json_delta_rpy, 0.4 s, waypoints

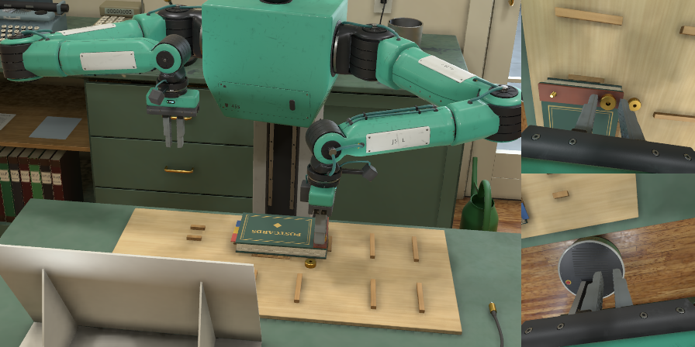R 382 -142 153, -1 0 -100, 18 -98 0, 15. L 518 234 58, 0 0 -100, 99 12 0, 31. Base. Camera 1910 500 915, -86 -24 -45, -28 96 2

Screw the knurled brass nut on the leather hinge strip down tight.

{"right": {"position": {"x": -0.2, "y": 0.2, "z": 0.1}}, "left": {"position": {"x": 0.0, "y": 0.9, "z": -0.4}, "rotation": {"roll": -0.1, "pitch": 0.5, "yaw": 54.7}}, "base": {"forward": 0.1, "left": -0.1, "turn_left": 0.0}}
